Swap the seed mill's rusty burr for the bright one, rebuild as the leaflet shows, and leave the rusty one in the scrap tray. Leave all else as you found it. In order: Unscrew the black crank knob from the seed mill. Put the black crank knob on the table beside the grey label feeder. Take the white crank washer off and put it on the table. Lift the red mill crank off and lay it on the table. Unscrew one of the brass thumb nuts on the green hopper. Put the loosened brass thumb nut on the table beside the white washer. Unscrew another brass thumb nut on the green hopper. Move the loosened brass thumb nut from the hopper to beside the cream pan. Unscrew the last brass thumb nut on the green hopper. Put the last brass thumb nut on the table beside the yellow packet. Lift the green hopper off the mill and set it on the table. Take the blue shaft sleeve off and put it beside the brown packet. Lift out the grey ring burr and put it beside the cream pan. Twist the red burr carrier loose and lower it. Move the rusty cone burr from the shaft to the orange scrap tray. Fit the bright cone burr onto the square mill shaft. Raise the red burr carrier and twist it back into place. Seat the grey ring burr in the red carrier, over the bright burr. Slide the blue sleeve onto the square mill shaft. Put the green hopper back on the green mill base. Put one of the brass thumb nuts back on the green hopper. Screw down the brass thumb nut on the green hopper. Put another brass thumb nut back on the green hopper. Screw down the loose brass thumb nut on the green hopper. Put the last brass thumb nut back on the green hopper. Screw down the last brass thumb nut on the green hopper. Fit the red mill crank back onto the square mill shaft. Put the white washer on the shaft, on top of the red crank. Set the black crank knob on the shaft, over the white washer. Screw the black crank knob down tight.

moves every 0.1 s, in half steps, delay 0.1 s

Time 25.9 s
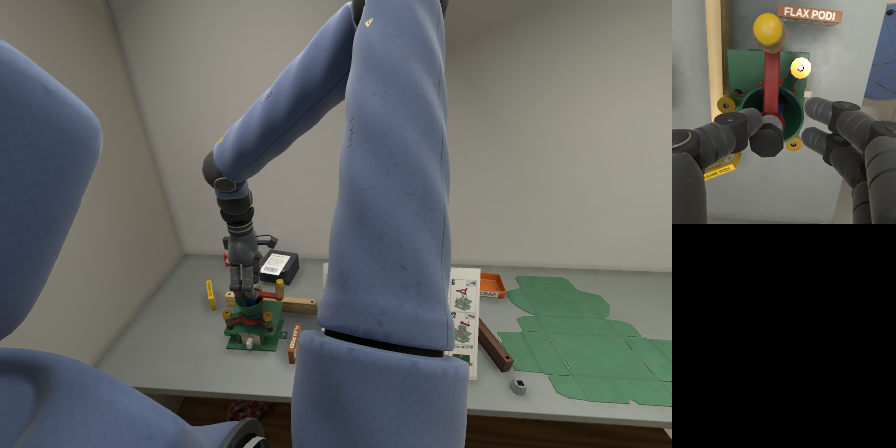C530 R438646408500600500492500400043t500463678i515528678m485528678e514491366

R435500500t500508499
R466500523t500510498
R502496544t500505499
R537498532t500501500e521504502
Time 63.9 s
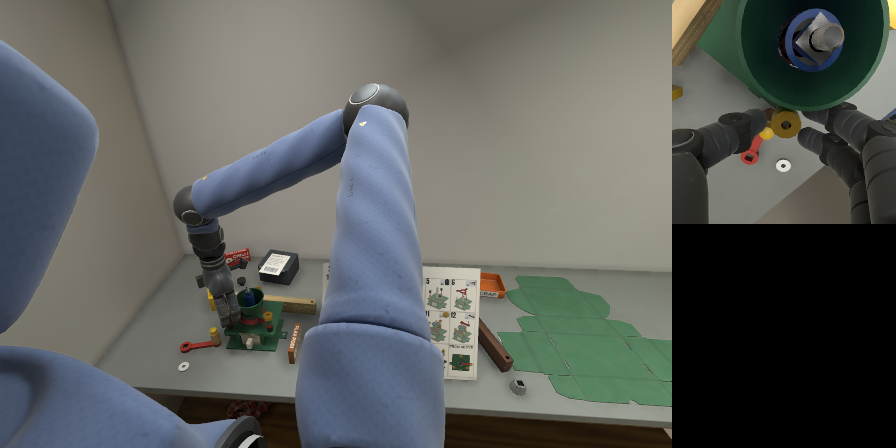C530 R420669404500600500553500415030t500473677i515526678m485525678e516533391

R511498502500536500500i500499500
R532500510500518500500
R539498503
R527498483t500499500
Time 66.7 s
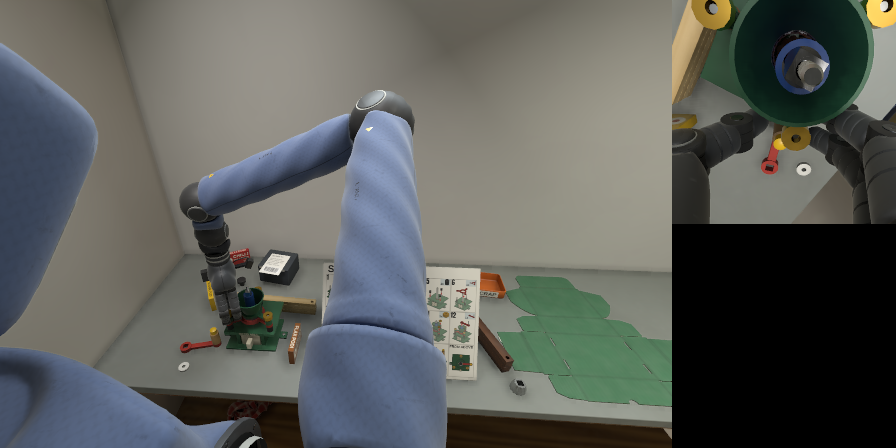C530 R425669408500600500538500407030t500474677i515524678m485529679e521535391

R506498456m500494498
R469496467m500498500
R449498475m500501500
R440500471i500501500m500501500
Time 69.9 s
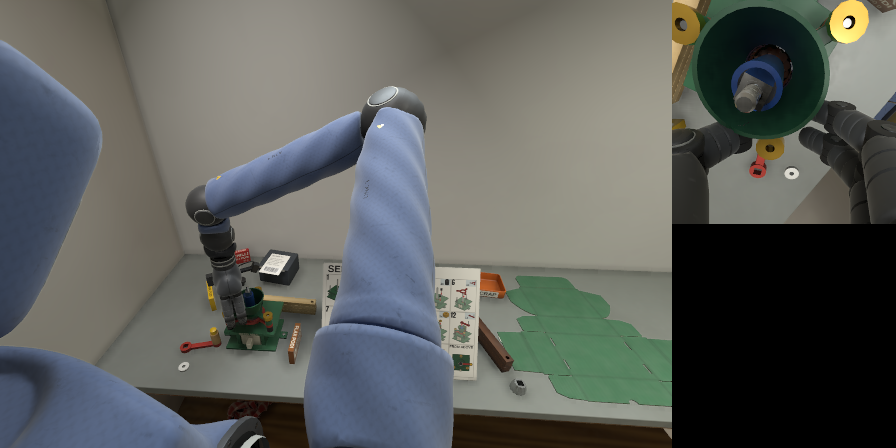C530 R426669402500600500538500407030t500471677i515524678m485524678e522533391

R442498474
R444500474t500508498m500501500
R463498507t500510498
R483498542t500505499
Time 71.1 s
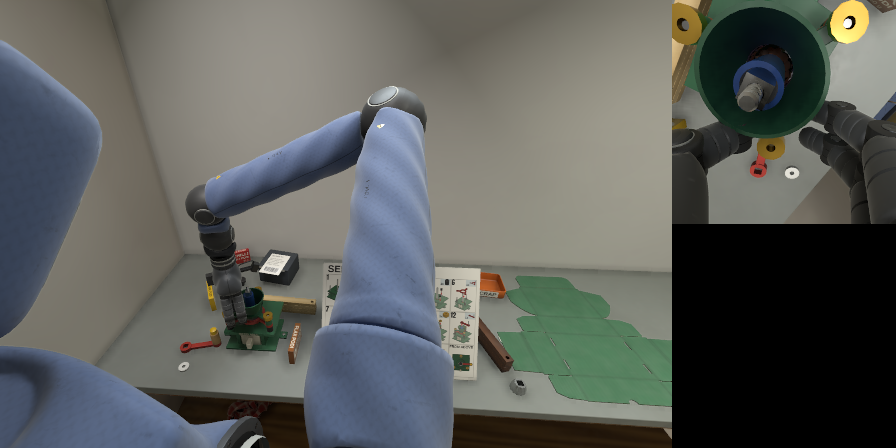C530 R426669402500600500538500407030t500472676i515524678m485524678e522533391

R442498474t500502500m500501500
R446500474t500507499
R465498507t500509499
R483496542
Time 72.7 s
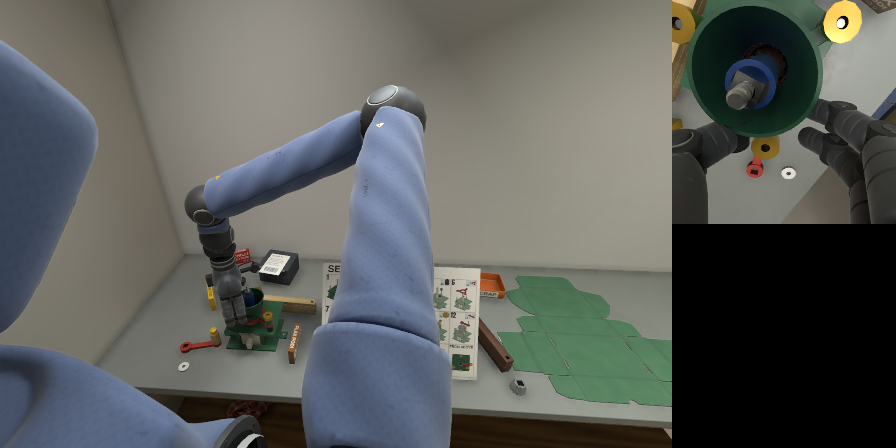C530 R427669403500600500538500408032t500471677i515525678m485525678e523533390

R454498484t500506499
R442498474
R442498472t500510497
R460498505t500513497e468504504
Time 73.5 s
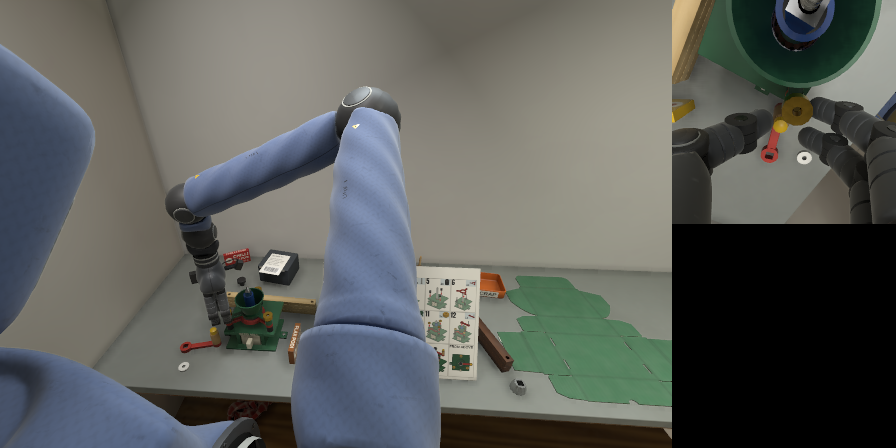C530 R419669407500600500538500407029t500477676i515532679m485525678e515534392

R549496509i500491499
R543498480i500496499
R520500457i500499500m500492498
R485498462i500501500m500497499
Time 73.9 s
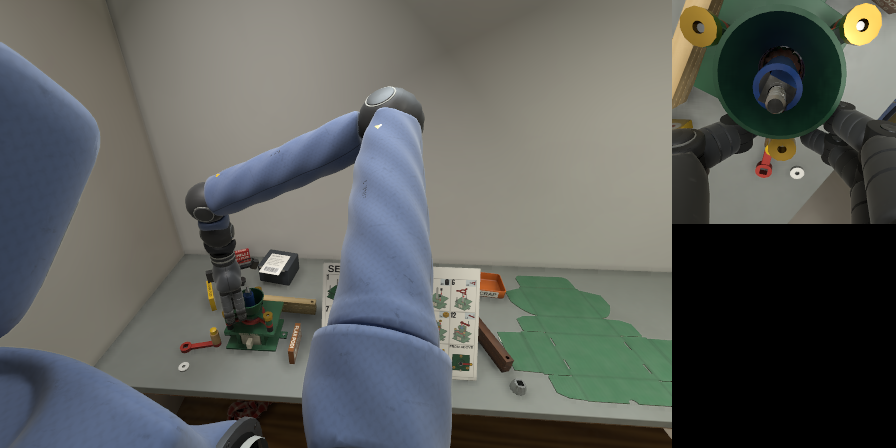C530 R427669404499600500538500407028t500473677i515524678m485525678e523534390

R454498474m500499500
R442498474m500501500e450500507
R446498474t500507498
R463496507t500509498
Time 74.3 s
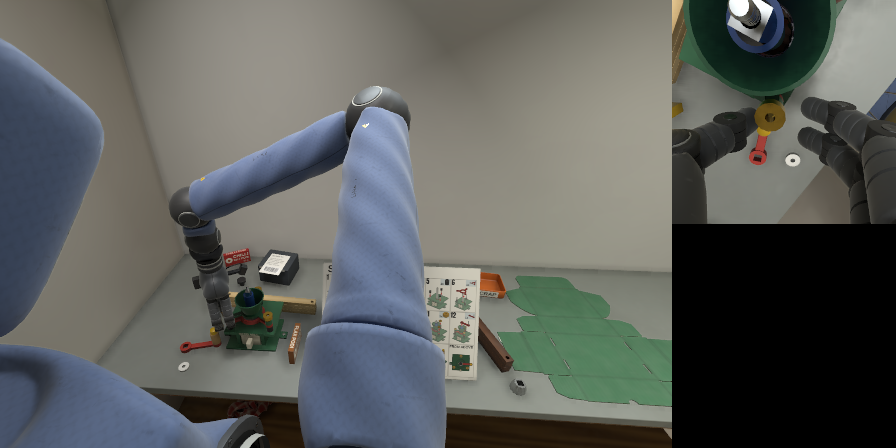C530 R417668399500600500538500407031t500471677i515525678m485525678e514533392

R483498542
R510500543t500501500
R532498531t500499500
R547498522
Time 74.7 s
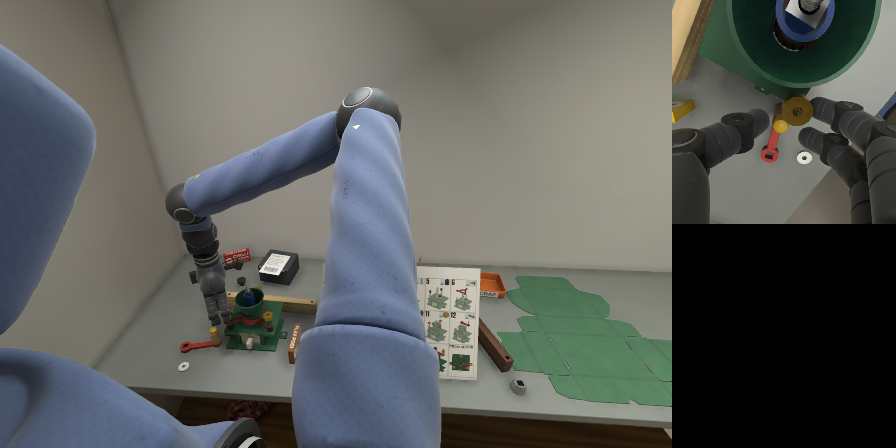C530 R419668407500600500538500407031t500475676i515531679m485525678e515534392

R549498509i500491498
R541498482i500497499m500494499
R520498457i500499500m500493499e521494494
R484498460m500497499e486496501
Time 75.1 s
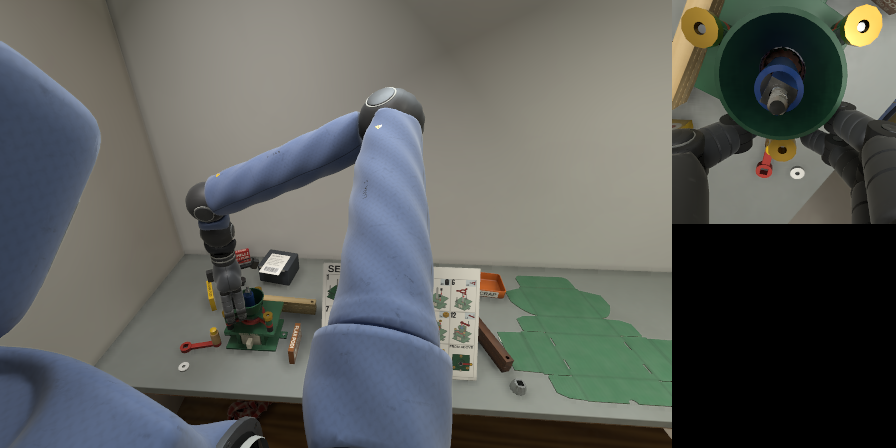C530 R427668404499600500538500407029t500473676i515524678m485525678e523533390

R454498474m500499500e461502507
R444498474t500503500
R448498475t500508499
R465498509t500509499m500501500
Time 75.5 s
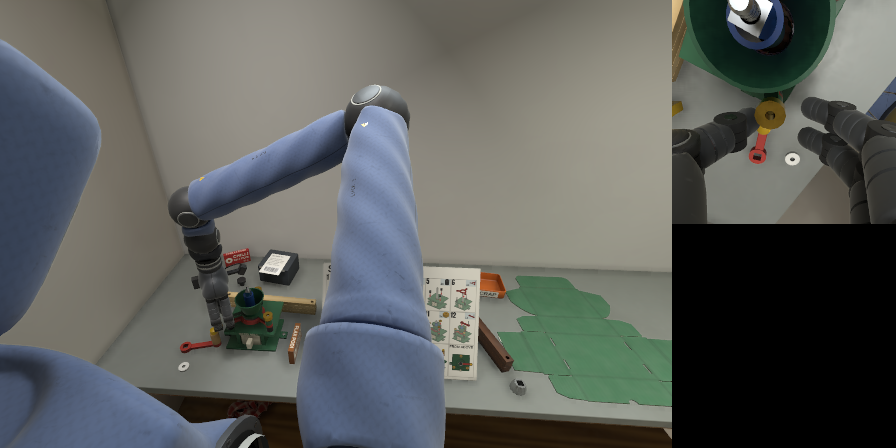C530 R417668399500600500538500407030t500472677i515525678m485525678e514533392

R483498542t500504499
R510498543t500500499
R530498531t500498500
R545498522
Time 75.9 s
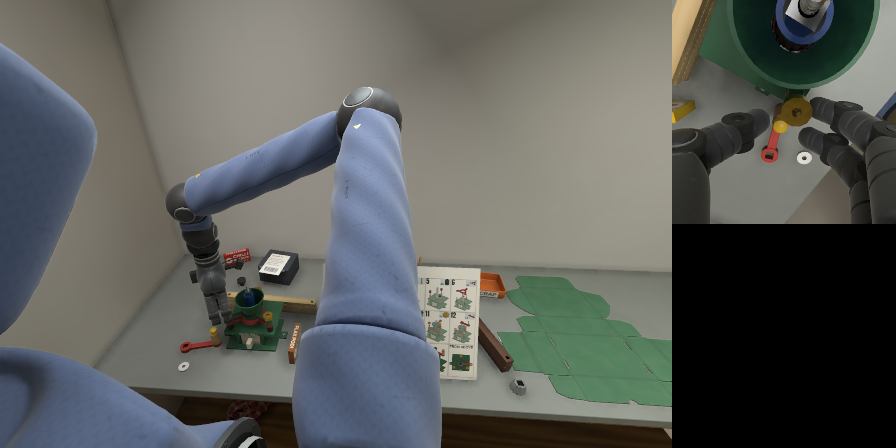C530 R419668407500600500538500407031t500475676i515531679m485525678e515534392

R541498511i500492498
R508494490i500497499m500493499e509494496
R474492472i500499500m500491499e480492500
R473492475i500501500m500492498
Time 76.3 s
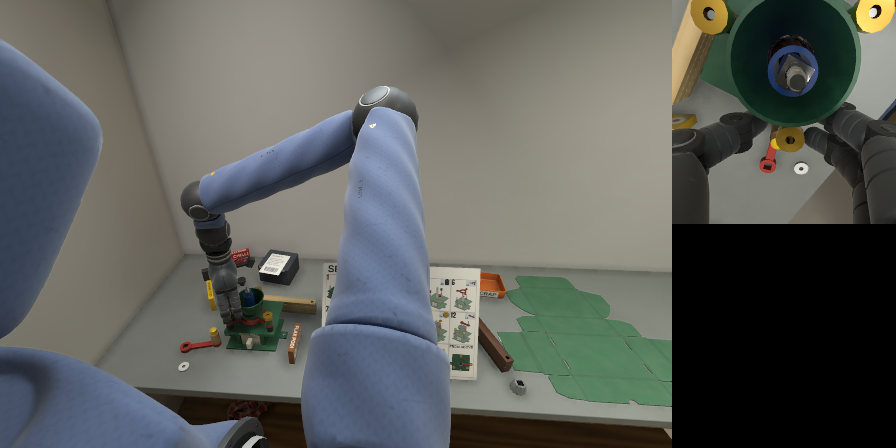C530 R421667406500600500538500407029t500474677i515524678m485526678e517533391

Rm500497499
Rm500501500
hold
hold
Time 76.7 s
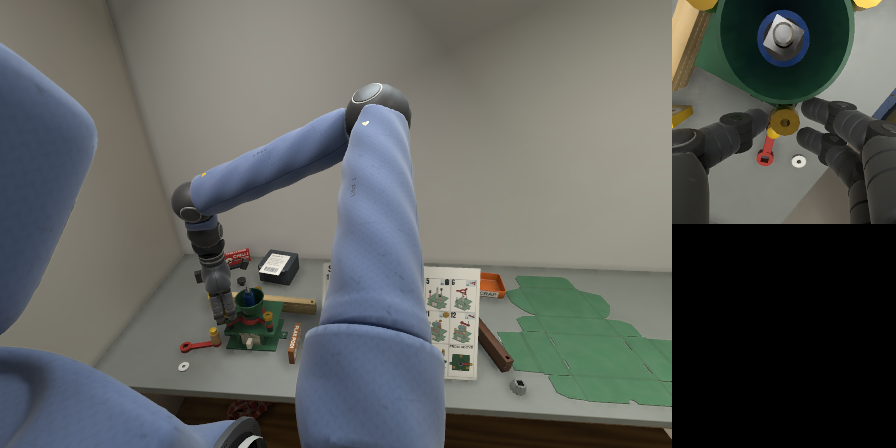C530 R421667404500600500538500407028t500474677i515525678m485524678e517532391

Rt500501500m500500501
Rt500505500i500496500m500495500
hold
Rt500505500i500496500m500494499
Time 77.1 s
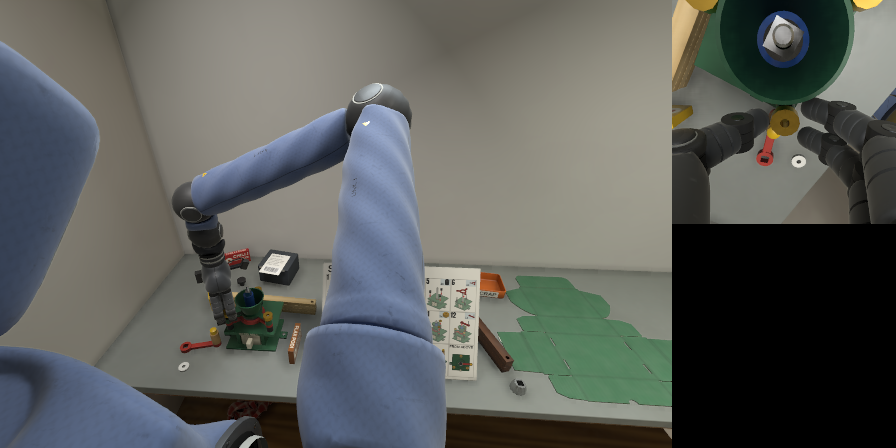C530 R420667404500600500538500407022t500477677i515522678m485522678e517532391

Rt500505500i500496500m500495500
Rt500499500i500496500m500495500
Rt500499500i500496500m500496500
Ri500495500m500499500
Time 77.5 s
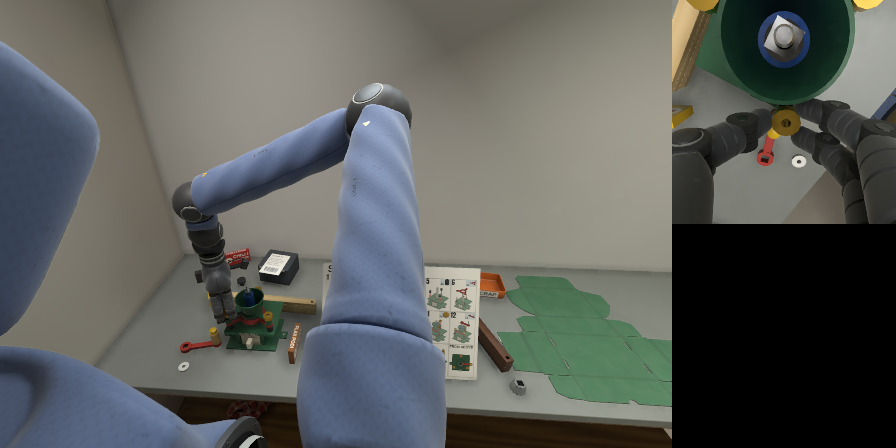C530 R420667404500600500538500407018t500477677i515519678m485517678e517532391

Ri500495500m500501500
Rt500504498i500499499m500498499
Rt500509497i500497498m500494498
Rt500513495i500494497m500491497
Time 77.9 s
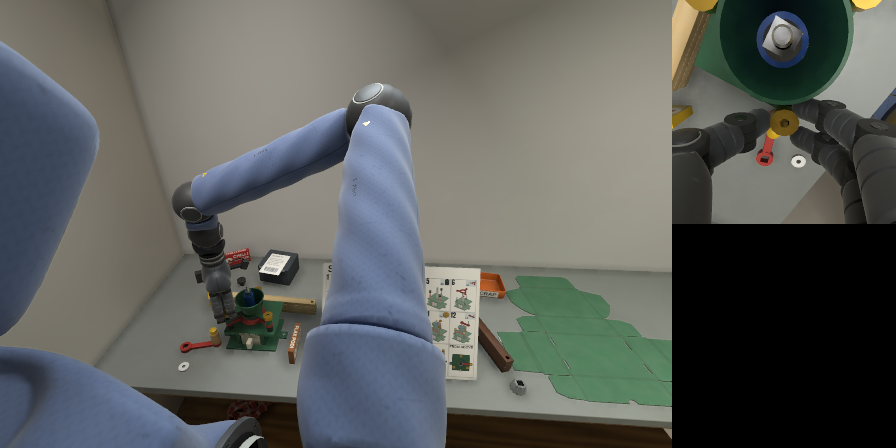C530 R421667404500600500538500407016t500478676i515517678m485516678e517532391

Rt500510497m500493498
Rt500507498i500494498m500494498
R498496498
R498494498
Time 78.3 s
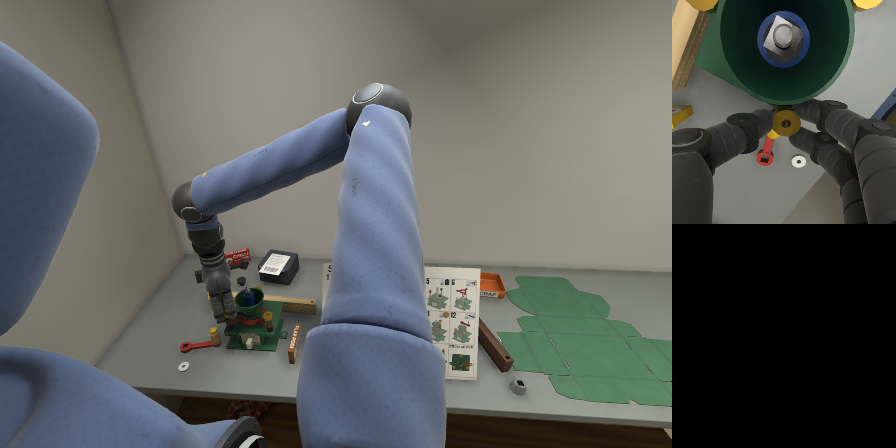C530 R420667404500600500538500407014t500480676i515517678m485516678e517532391

R498492498
R498492498
R498490498
R498486498
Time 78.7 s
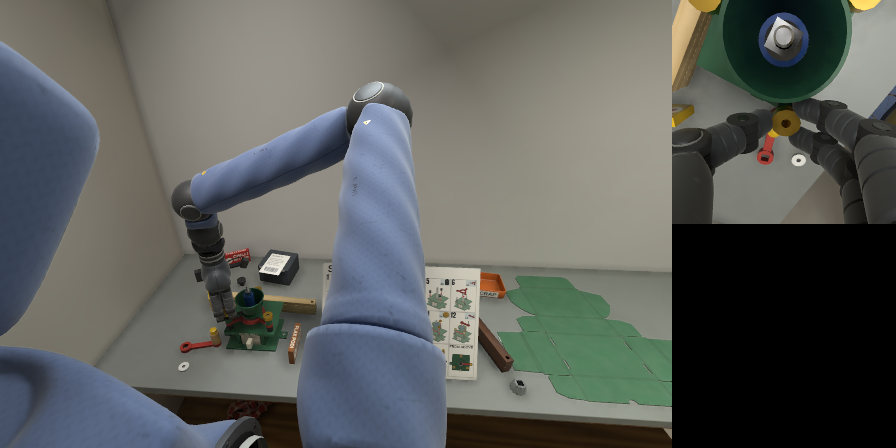C530 R420666405500600500538500407014t500480676i515517678m485516678e517531391

R498478498
R498470498
R498466498
R498468498
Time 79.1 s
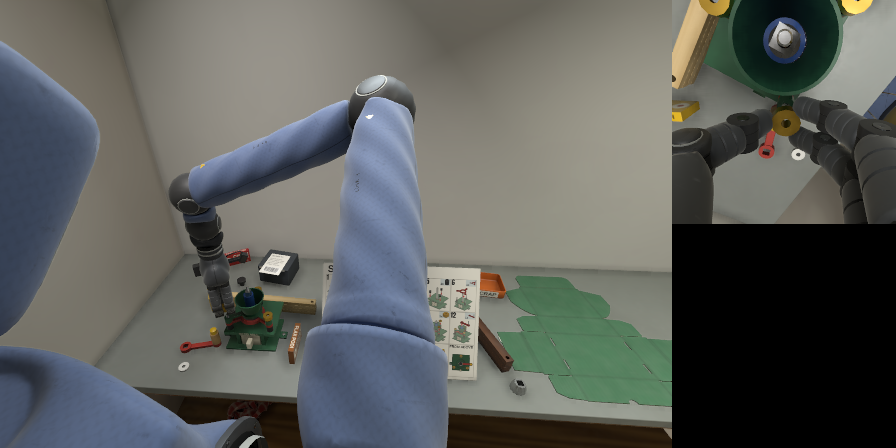C530 R420660405500600500538500407014t500480676i515517678m485516678e518528389

R498472498
R498482498
Rm500493498
Rt500509497i500493497m500492497
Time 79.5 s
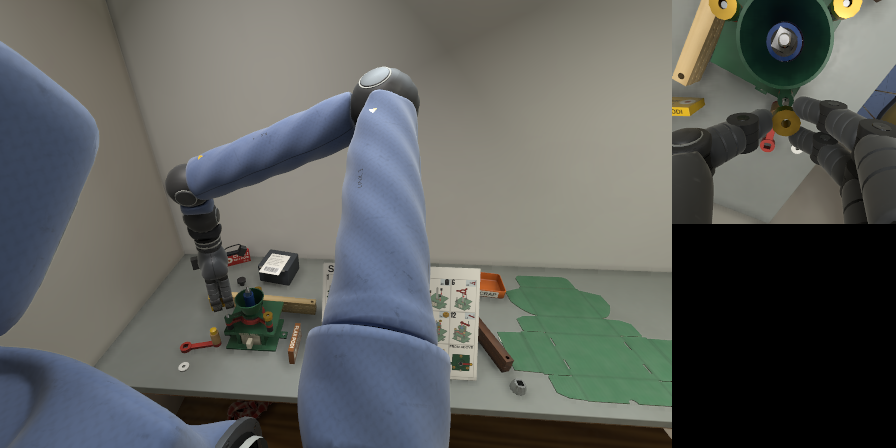C530 R420656405500600500538500407014t500480676i515517678m485516678e519526388

Rt500510496i500492497
Rm500492497
R495504493t500511496i500492497m500491497
R489512486500498500500
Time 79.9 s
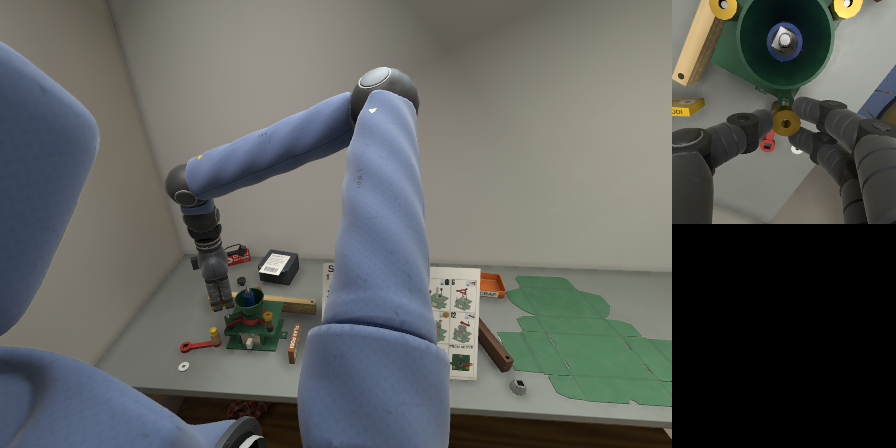C530 R420657404500600500538500407013t500480676i515517677m485515678e518526388

R479526477500496500500
R470540469500494500500
R462558458500492500500e457534518
R456572449500492500500t500508497i500493498m500493497
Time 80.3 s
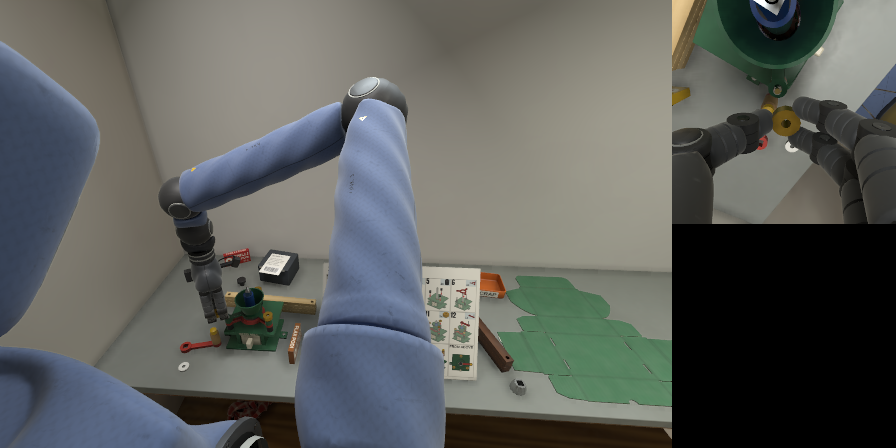C530 R414666398500600500542500409013t500480676i515517677m485515678e511532391

R455578447502490500500t500507498i500494498
R460582451502490500500t500508497i500493498
R469574463500492500500t500510497i500492497m500492497
R479564473500494500500t500511496
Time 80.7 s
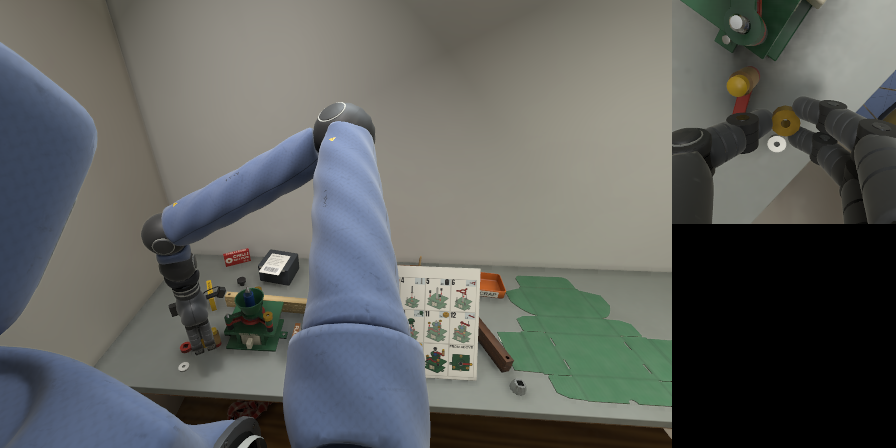C530 R406684388500600500548500412014t500480676i515517677m485515678e499544396

R489548484
R492536491500498502500m500491497e489526506
R497526494
R499518496t500509497m500492498
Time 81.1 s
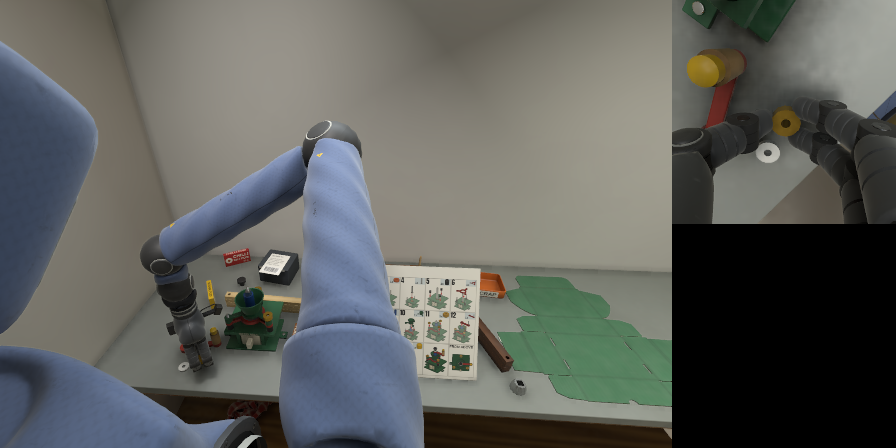C530 R404693386500600500550500413013t500480676i515517677m485515678e496550398

R498512498t500508498i500494498m500493498
R498508498t500507498m500494498
R498504498i500495498
Rt500508497i500494498
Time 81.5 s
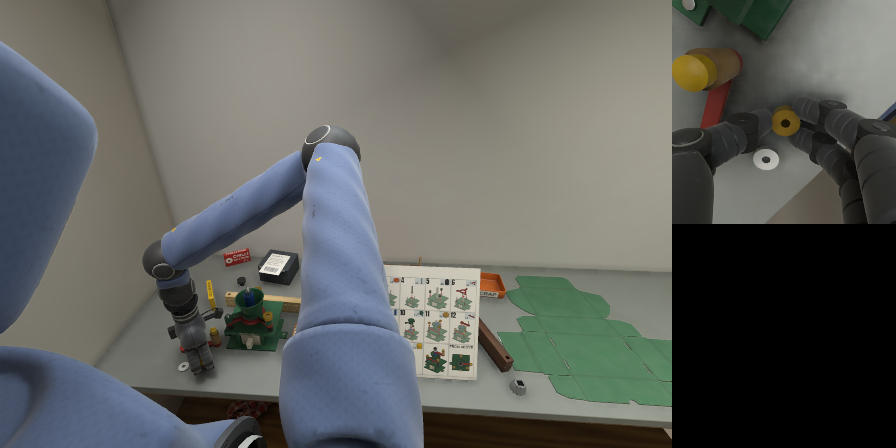C530 R404695386500600500550500413014t500479677i515517677m485515678e495552398

Rt500509497i500493498m500493497
Rt500510496i500492497m500492497
hold
Rt500505499i500496499m500496499
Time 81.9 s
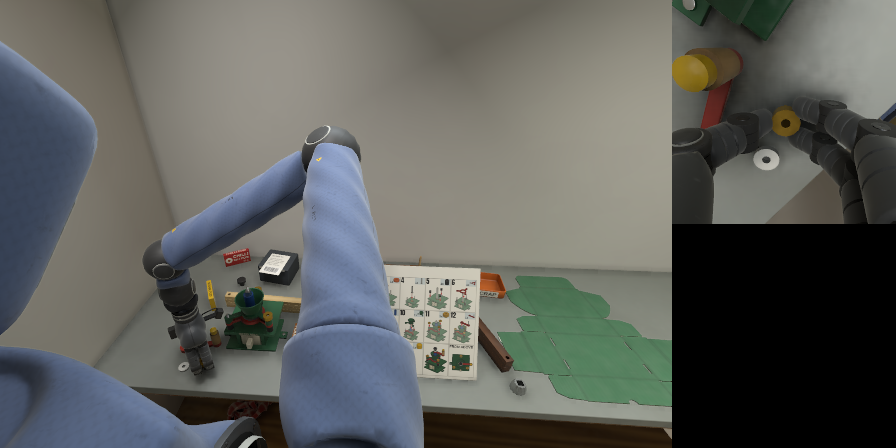C530 R404695386500600500550500413013t500480676i515517677m485515678e495552398

Rt500499500i500501500m500500501
Rt500498500i500502500m500502500
Rt500497500i500503500m500503500
Rt500496500i500504500m500505500
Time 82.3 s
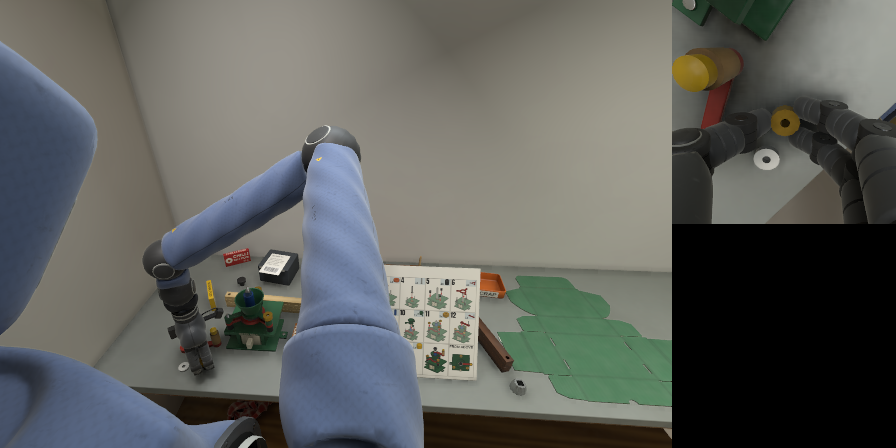C530 R404695386500600500550500413016t500478676i515518677m485516678e495552398

R499502496t500491500i500510500m500512500
Rt500490501i500511501m500514501
Rt500490501i500511501m500514501
Ri500509501m500511501
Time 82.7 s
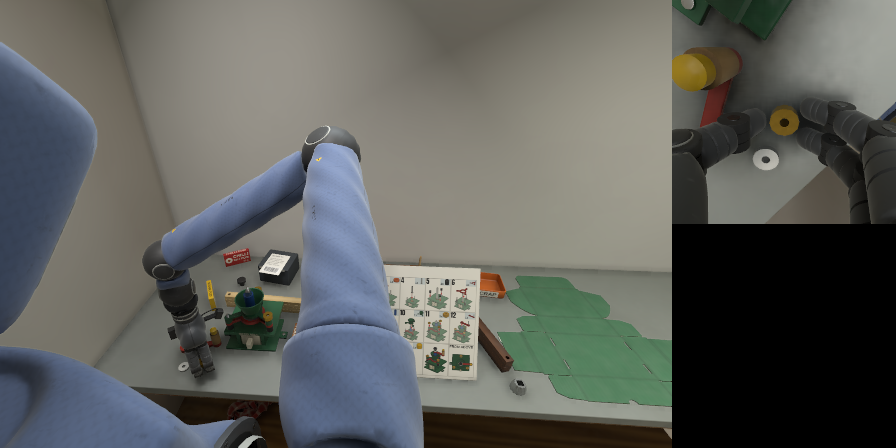C530 R404695385500600500550500413034t500469677i515526677m485526677e495552398

Rt500496500i500507501m500509501
R500498498t500504499i500499500m500499500
R500494498t500515496i500490498m500490498
R500482498t500527490i500479494m500478494
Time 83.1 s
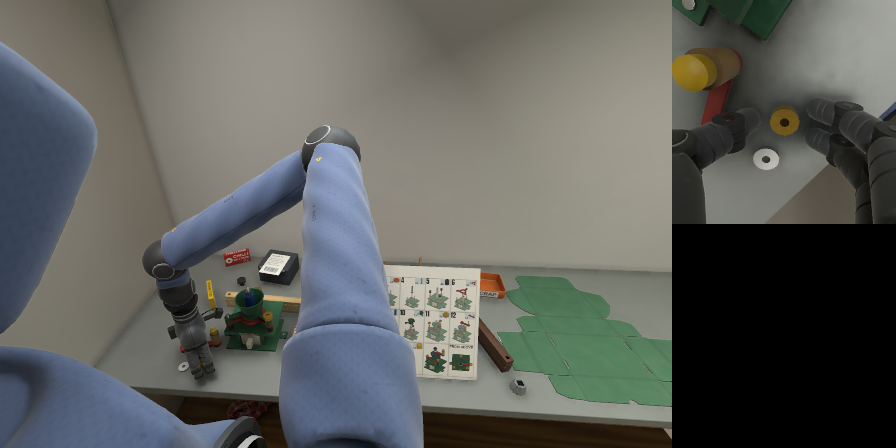C530 R404695385500600500550500413034t500471676i515527677m485528677e495552398

R500466498t500535484i500472490m500471490
R506450499500506500500t500491503i500507502m500506502
R515436503500516500500
R522432508500526500500t500476510
